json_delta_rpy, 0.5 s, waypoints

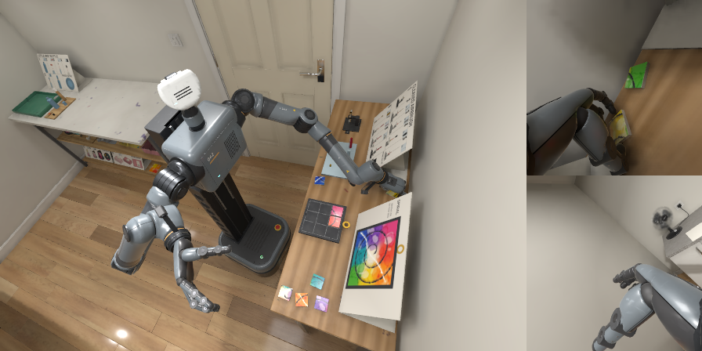R 461 -400 564, 96 28 -3, 28 -96 -7, 96, tips 17 -13 122, 29 106 123, 6 107 125, -18 107 121. L 748 324 10, 7 39 -92, -100 1 -7, 37, tips 16 -10 113, 27 -82 115, 6 -44 75, -13 -41 67. Base. Camera 709 -417 1120, -42 42 -81, 85 49 -19

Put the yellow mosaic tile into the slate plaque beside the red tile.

{"right": {"position": {"x": -0.1, "y": 0.4, "z": -0.4}}, "left": {"position": {"x": -0.2, "y": 0.1, "z": -3.6}, "rotation": {"roll": -0.2, "pitch": -0.2, "yaw": 0.7}, "grip": 0.30, "thumb": {"thumb_x": 1.7, "thumb_y": -5.3, "thumb_z": -5.2}, "index": {"index_x": 0.0, "index_y": 4.9, "index_z": -6.1}, "middle": {"middle_x": 0.0, "middle_y": 0.0, "middle_z": 0.1}, "ring": {"ring_x": -0.1, "ring_y": -0.1, "ring_z": -0.6}}, "base": {"forward": -0.2, "left": 0.0, "turn_left": 0.0}}
